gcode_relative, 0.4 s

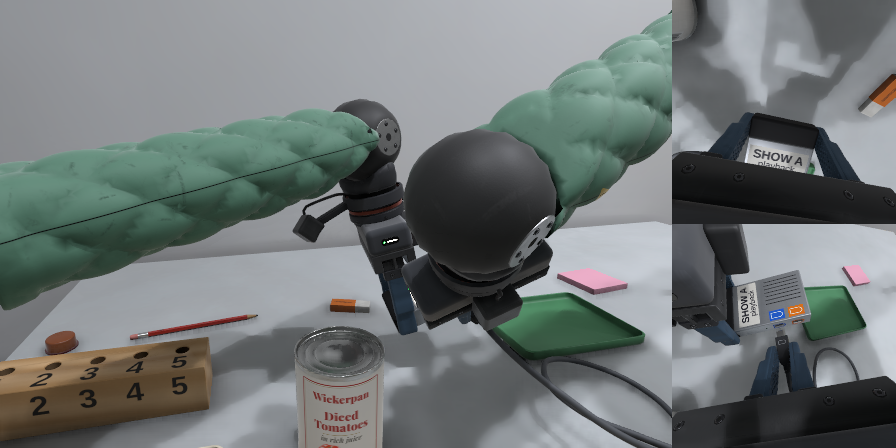R 651 -90 903, 52 -51 -68, -29 -86 42, 15. L 746 -60 866, -7 -22 -97, 95 -32 0, 74. Camera 346 196 1101, 89 -38 -26, -40 -92 -1

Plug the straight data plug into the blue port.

T1 G91 G1 X6.1 Y-2.0 Z-0.4 A0.0 B0.0 C0.0 S0.1
T2 G91 G1 X0.0 Y0.1 Z0.0 A0.0 B0.0 C0.0 S64.2
